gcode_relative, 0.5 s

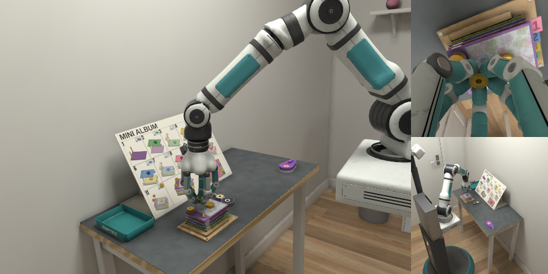R 512 335 896, 4 3 -100, -98 -18 -4, 16, tips 0 -16 146, 14 -4 146, 9 13 147, -10 13 146, -16 -5 146. Base. Camera -28 1002 1339, 58 -76 -29, -81 -58 -7

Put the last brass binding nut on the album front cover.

G91 G1 X-28.2 Y24.0 Z-4.2 A-1.6 B1.6 C14.1 S1.3
